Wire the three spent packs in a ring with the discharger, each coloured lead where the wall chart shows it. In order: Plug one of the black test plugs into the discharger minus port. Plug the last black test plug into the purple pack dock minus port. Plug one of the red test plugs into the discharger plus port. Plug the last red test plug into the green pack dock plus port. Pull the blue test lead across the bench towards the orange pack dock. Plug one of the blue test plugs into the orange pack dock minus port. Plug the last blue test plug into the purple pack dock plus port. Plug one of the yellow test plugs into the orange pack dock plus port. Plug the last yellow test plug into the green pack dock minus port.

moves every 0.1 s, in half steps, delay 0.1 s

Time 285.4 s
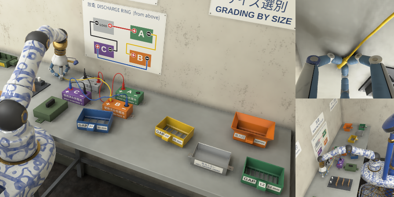C532 R386712623488599502438494422014t500484632i513508632m489507632e392626543

Ri497496498
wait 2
R500496500
R500488500t500507496i493494495m505495496
R500482500t500511493i488491491m511492492
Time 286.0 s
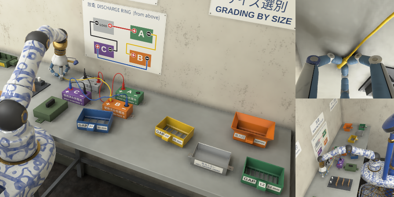C532 R386712623488599502438494422014t500484633i513507632m489507632e392626543

R500476500t500510493i491492492m509493493
R500462500t500511493i492492493m507493494
R500452500
R502468499m504492496
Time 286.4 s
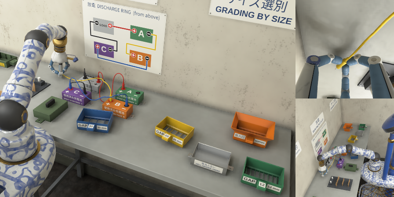C532 R386708623488599502438494421010t500485632i510507630m492507631e392624542

hold
R500498500
hold
Ri493491494m503491495
